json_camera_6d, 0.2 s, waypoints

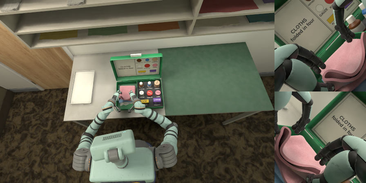R -49 40 1221, -14 3 99, -32 -95 -2, 29, tips 13 18 104, 18 60 105, 3 60 105. L -145 37 1229, 24 1 97, -19 98 4, 29, tips 13 -18 104, 18 -60 105, 4 -60 105. Base. Camera 1209, -7 -39 -92
{"right": {"position": [-0.049, 0.040, 1.221], "rotation": [-0.936, 0.320, -0.146, -0.321, -0.947, -0.015], "gripper": 0.029, "thumb": [0.013, 0.018, 0.104], "index": [0.018, 0.060, 0.105], "middle": [0.003, 0.060, 0.105]}, "left": {"position": [-0.145, 0.037, 1.229], "rotation": [0.950, 0.197, -0.241, -0.193, 0.980, 0.041], "gripper": 0.029, "thumb": [0.013, -0.018, 0.104], "index": [0.018, -0.060, 0.105], "middle": [0.004, -0.060, 0.105]}, "base": [0.000, 0.000, 0.000]}

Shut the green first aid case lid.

{"right": {"position": [-0.049, 0.040, 1.220], "rotation": [-0.936, 0.320, -0.146, -0.321, -0.947, -0.015], "gripper": 0.028, "thumb": [0.013, 0.018, 0.104], "index": [0.018, 0.060, 0.105], "middle": [0.003, 0.061, 0.105]}, "left": {"position": [-0.145, 0.037, 1.229], "rotation": [0.950, 0.197, -0.242, -0.193, 0.980, 0.041], "gripper": 0.028, "thumb": [0.013, -0.019, 0.104], "index": [0.018, -0.060, 0.106], "middle": [0.003, -0.059, 0.105]}, "base": [0.000, 0.001, 0.000]}
